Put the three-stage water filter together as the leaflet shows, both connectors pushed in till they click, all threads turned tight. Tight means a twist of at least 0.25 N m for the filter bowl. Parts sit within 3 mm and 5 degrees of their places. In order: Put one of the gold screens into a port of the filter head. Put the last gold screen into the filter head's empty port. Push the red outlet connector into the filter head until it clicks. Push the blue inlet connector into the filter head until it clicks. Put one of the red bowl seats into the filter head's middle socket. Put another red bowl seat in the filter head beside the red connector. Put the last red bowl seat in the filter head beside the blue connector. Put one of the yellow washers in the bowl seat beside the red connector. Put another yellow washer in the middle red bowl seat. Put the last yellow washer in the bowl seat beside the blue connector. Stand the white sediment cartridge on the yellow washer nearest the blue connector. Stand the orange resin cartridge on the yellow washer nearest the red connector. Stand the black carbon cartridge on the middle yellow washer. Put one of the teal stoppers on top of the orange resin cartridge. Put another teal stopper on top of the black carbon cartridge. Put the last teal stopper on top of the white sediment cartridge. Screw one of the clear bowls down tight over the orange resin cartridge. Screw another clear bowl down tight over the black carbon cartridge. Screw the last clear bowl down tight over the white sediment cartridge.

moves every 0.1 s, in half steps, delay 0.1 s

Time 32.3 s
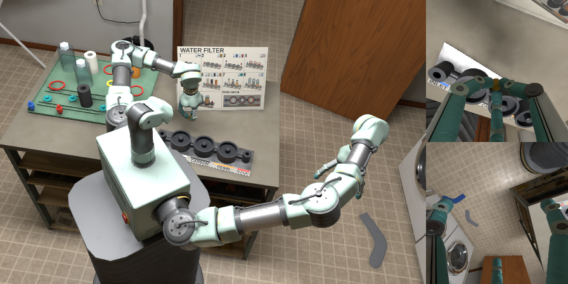C551 R632750423500600500448500586142t500418647i571541647m429541647e588704368 L507802529505600499561498579010t500512647i513493646m489493646e435741548

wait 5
L499498498
hold
hold
B500498504
B500492516
B500483533
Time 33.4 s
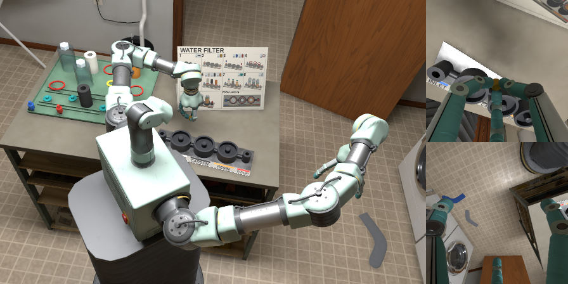C551 R632750424500600500447500585142t500418647i571541647m429541647e588704368 L506802529505600499560498580010t500512647i513493646m489493646e436741548

B500475549
B501469560
B501465567
B501465568
B501468563
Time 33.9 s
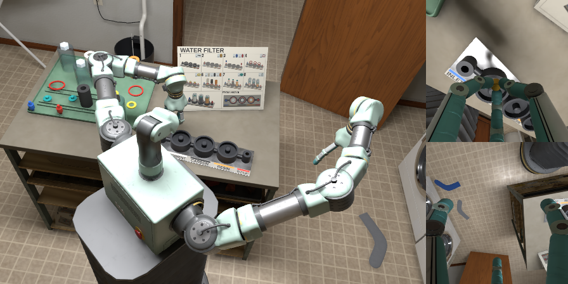C551 R634750444500600500431500573142t500418647i571541647m429541647e601704380 L490802522505600500543497590010t500512647i513493646m489493646e418741529

B500473553
B500480539
B500489522
hold
hold
